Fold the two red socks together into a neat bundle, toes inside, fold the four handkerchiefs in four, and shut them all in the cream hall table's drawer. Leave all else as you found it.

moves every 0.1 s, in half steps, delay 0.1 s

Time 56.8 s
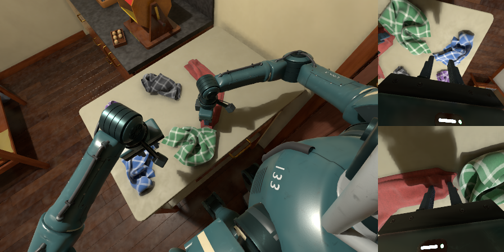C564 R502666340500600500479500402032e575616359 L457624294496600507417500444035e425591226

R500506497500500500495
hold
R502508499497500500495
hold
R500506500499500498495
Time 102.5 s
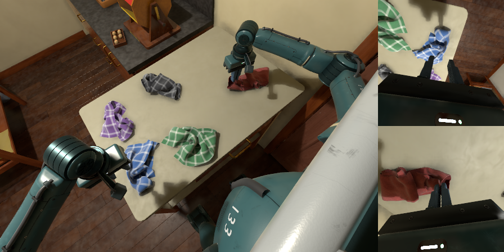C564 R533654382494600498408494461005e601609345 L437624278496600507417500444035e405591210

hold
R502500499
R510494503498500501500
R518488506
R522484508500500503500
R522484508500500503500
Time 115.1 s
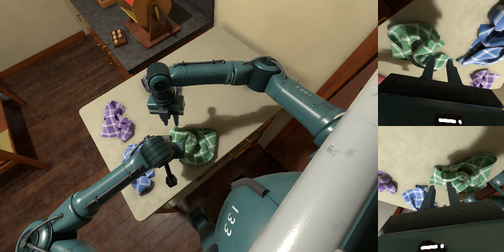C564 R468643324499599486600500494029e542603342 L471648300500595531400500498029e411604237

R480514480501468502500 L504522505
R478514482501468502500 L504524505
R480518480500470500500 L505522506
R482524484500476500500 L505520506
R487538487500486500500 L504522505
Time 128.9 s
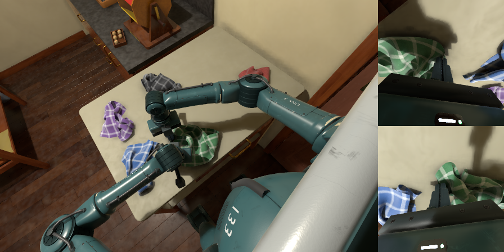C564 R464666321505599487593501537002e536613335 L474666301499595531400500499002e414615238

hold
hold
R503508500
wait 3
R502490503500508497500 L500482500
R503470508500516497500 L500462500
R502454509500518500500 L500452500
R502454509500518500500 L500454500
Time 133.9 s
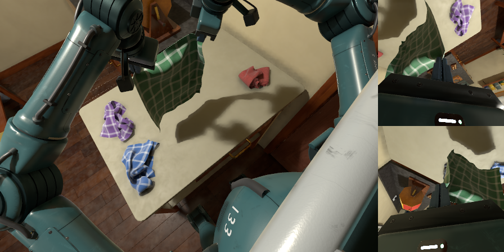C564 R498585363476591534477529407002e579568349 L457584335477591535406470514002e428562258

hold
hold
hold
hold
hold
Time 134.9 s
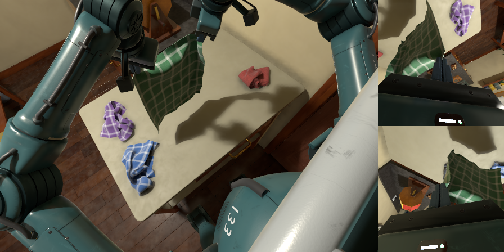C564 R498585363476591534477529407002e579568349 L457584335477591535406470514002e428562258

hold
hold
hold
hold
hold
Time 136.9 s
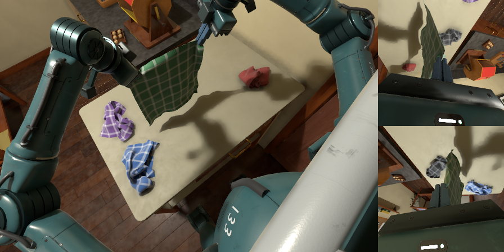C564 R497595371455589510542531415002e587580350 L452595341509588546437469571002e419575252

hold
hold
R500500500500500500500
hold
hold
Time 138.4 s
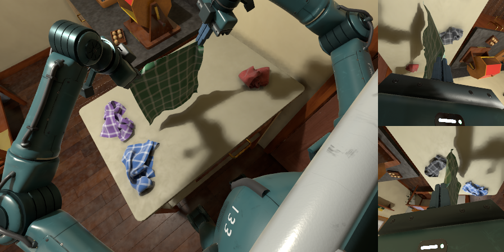C564 R497595372454588508545532417002e587581351 L452595342511588546440469574002e418576252

hold
hold
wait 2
R510508503499500498500 L507508502499500498500
R516516505 L516516505
R521518507498500497500 L522518508497500500500
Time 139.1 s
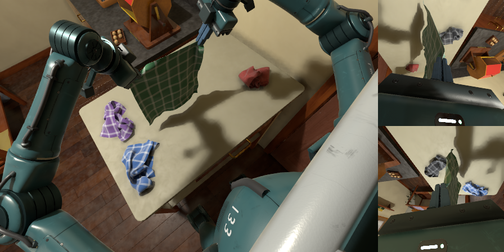C564 R498596372454588508545531417002e588581350 L453596342511588546440469574002e419577253

R521516507 L522516508496500498500
R521516507497500500500 L521518507
R519518505496498498500 L519518505497502500500
R519518495 L519518495497502500500
R518516484498500497500e524500494 L518516484496500498500
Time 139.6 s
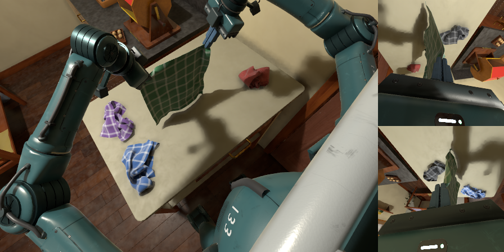C564 R503601374455589506546528416002e592584350 L459600344512589544440472575002e421578256

R518514478 L517514479
R518512478496500498500 L517514479498500497500
R518516478 L518516478
R518516478496500498500 L518516478496500498500
R518514478498500497500 L518514478496500498500
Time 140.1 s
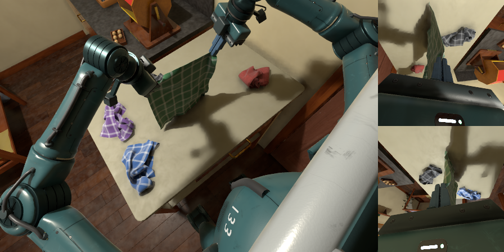C564 R508605369457590503547525415002e598585349 L463605339514590542439475575002e419581254

R518514478498500497500 L518514478496500498500
R517514476496498498500 L517514476496500498500
R519514475496500498500 L518514474495502496500
R518514474495500496500 L518516474e494504492
R518514474 L518516474496500498500e494502492
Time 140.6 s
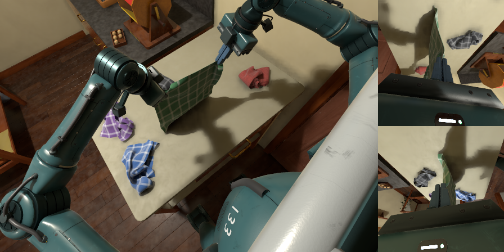C564 R513609363458591501547522415002e603587347 L468609333516591538439479576002e418583253

R518514474498500497500 L516514472495500496500e495504494
R519514472495500496500 L519514472495500496500e495506494
R516514472 L518514474496500498500e497502492
R518514474496500498500e517506492 L518516474496500498500
R518514474495500496500e517500492 L518512474495500496500
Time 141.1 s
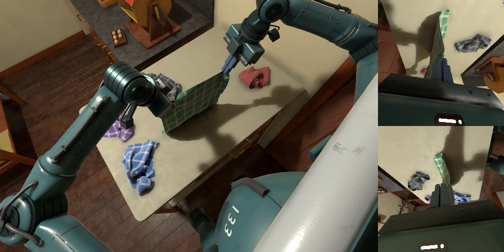C564 R518613355461592498547518414002e609588345 L473613325518592535438483577002e416584250

R518512474 L518512474
R518516474496498495500 L518518474496502498500
R517514476 L516516475496502498500
R517516476496500498500 L516516475495500496500
R516516475496500498500 L516516475
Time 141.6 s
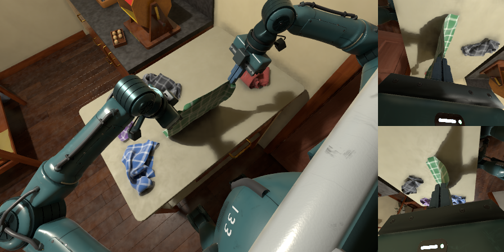C564 R522617348463593495548514414002e613589343 L478617318520593532438487577002e415585249

R516516475496500498500 L516514478496500498500
R514516476496500498500 L516514478496500498500
R516514478496500498500 L517516476496500498500
R516514478496500498500 L514516476498500497500
R516514475498500497500 L516516475498500497500
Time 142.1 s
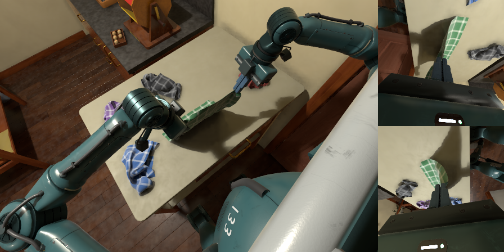C564 R527621342465593491548510413002e618590340 L482621312521593529438490578002e414587248

R516516475496500495500 L516514475496500498500
R517516476 L517514476496502498500
R516514478496498498500 L514514479495502496500
R509508485 L509510485
hold
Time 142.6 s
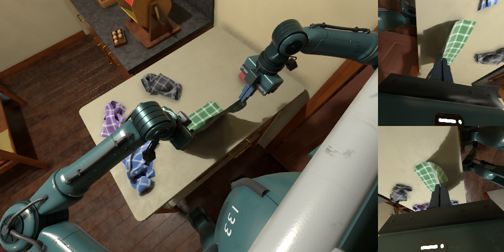C564 R531625335467594489549507413002e622591337 L486625305524594526438494578002e414590247

hold
hold
hold
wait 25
R495512504499504496500 L497510502497494500500
R490522510498508494500 L491522505493488501500
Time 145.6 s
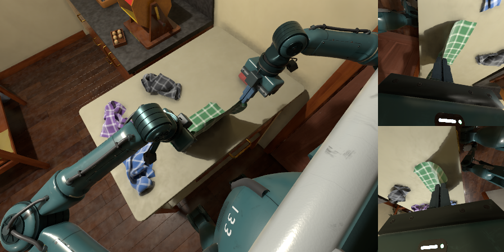C564 R531625335467594488549506413002e622591337 L487625305524594525438495578002e414590247

R487526513497508492500 L489528506491486502500
R487524510498508491500 L491526507493486501500
R487524510498508491500 L492524506493486501500
R489524511498508491500 L491524505491486502500
R487522513498508491500 L489522509491486502500
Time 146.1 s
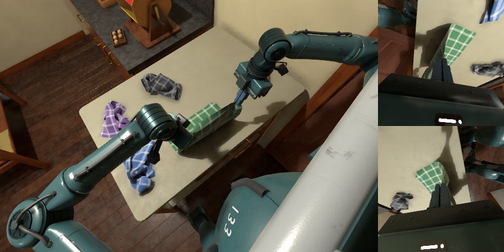C564 R528632338474596488542501409002e617593341 L484632306520596521428500569002e414592248

R487520513498510491500 L489518511491486502500
R487518513499510493500 L489518511491488502500
R487516513499510493500 L489516511491488502500
R487516513500510490500 L489516511491486502500
R487518513500510490500 L487518513491486502500
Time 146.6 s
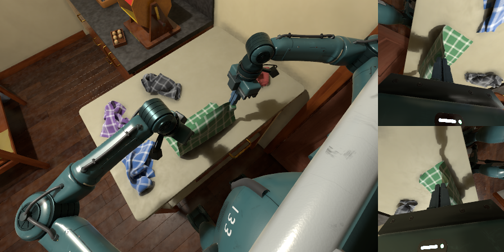C564 R524637341480597490534497406002e610595344 L481637309516597515420504560002e416594250

R485518514498510491500 L486518511491488502500
R488518514498510491500e475500510 L487516510493488501500
R487518515499510493500e479498509 L489518511494486502500
R485518517504510495500 L488520514495486504500
R487518515504510495500 L488520514495488504500
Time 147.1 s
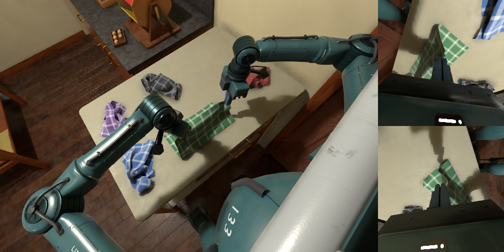C564 R521642345487599490524494403002e603595347 L478642313513599510413506549002e418595253

R487518515502510496500 L487518513495488504500
R487520515501510494500 L487520513495486504500
R487520515502510493500 L488518514495486504500
R485520517504510495500 L488520514495486504500
R485518514504510495500 L487520513495488504500
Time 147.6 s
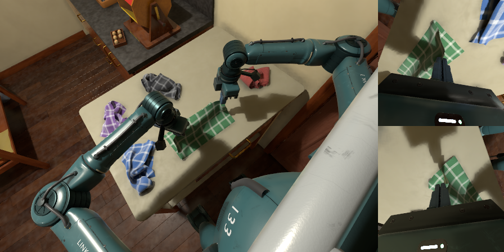C564 R517648349492599494515495401002e597597349 L474647316508599507408505538002e420596255

R488518514502510496500 L489518511497488502500
R488520514504510495500 L491518512498488504500
R490520513504508495500 L491520512496490505500
R491518512504508495500 L491520512496490505500
R491520512505510496500 L491520512495490504500
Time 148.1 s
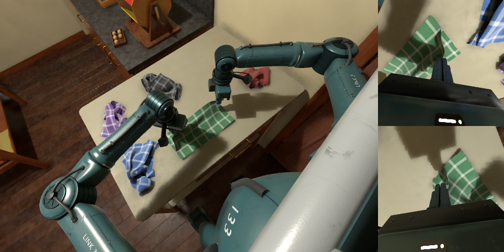C564 R514653353496600497506497400002e591599350 L472653320504600504404503528002e422598258

R490520513505510496500 L489518511495490504500
R490520513502508496500 L489518511496490505500e509496511
R490520513502508496500 L491520512498490504500
R491522512503508498500 L493522513498492501500
R491524512502506499500 L491524512498494501500
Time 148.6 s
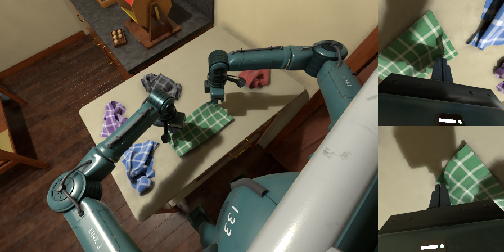C564 R511658357500600500498500400002e586601350 L469658323500600500402500519002e424599261

R491524512500504500500 L491524512500496500500
R493522513500504500500 L491524512500496500500
R496514508 L495516506
hold
R500500500
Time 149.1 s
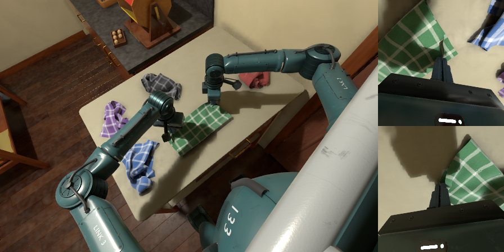C564 R509664359500600500495500400002e583603350 L467664325500600500401500516002e426602262

hold
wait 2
L498500504
R498500501 L495502506
L495504509
R498502501 L495504506
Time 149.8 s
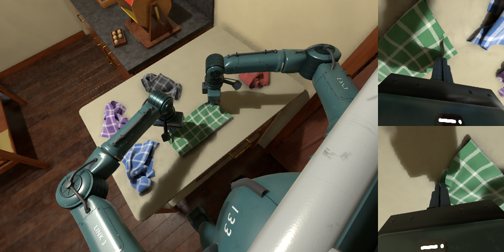C564 R509664359500600500495500400002e583603350 L467664326500600500401500516002e426602262

L498502504
hold
hold
hold
hold
R501500504500500500510 L496500501500500500510
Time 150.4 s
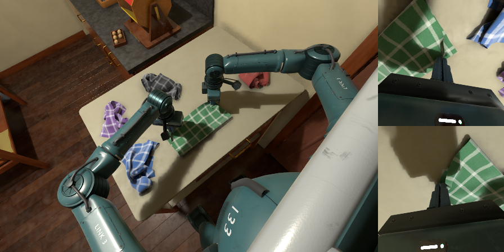C564 R509664359500600500495500400002e583603350 L466664327500600500401500516002e427602263

R502500509500500500514 L491500502500500500515
R502500509 L490500503
R501500507500500500507 L491500502500500500510
R502500509 L491500502
R502500509500500500508 L488500501500500500509
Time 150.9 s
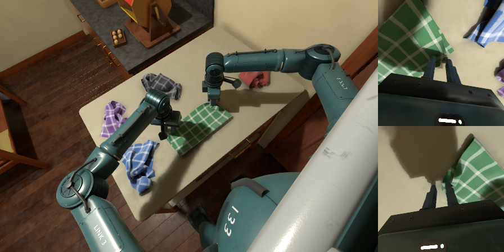C564 R509664361500600500495500400023e583603350 L464664327500600500401500516025e426602262

R502500509 L488500501
R501500507 L491500502
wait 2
R500500500
hold
R501498502 L500498500
R500484503 L497486500
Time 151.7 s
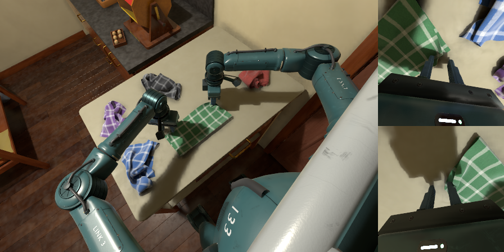C564 R510664363500600500495500400031e583603350 L462664328500600500401500516034e426602262

R501472504e500480503 L496472501
R501466504 L496464501
R505466504500502500500 L496466498500498500500
R516468501500512500500 L492468483500488500500
R528470496500520500500 L487468467500480500500
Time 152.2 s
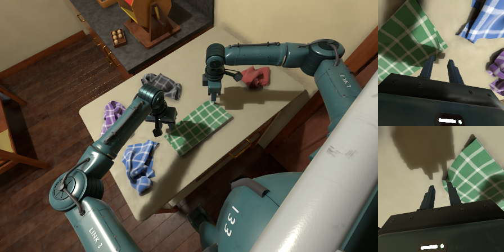C564 R510657364500600500494500400031e584599351 L461657328500600500401500515034e425599261

R535470496500524500500 L486468460500476500500
R535470496500526500503 L488470459500474500500
R535470496500526500500 L486470460500474500500
R535470496499526498500 L485470458500474500500
R535470496499526498500 L486470460500476500500e478480469
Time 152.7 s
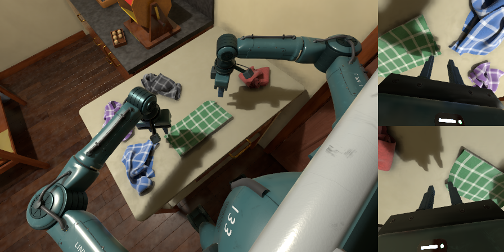C564 R519649363500600501473501404034e592596350 L458649318500600500400500493034e418595253

R535470496500526500500e532484493 L486470460499476498500
R534472494500526500500 L486470460499474498500
R535470496500526500503 L488470459500474500503
R535472496500524500500 L488472459500476500500
R532472495498524501500 L488472461500476500500
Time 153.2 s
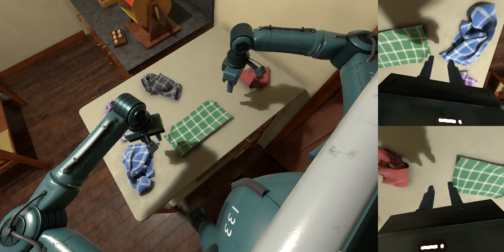C564 R528641362500600501450501413034e601593348 L454641307500600500405500470037e412591243

R520482497 L492482476
R507494499499504498500 L497494492499496498500
hold
hold
hold
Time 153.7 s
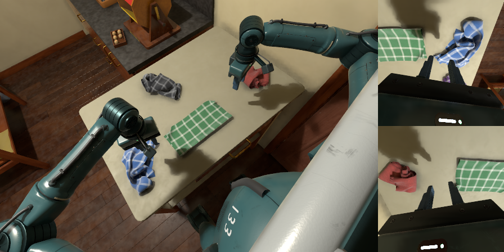C564 R533637361500600500441500420037e605592346 L452637301500600500409500459037e410589238

hold
R479504486500504500500 L494496495
R457508470500506500500 L487492490500498500500
R446510463500506500500 L485490487500496500500
R449512464500508500500 L486492488
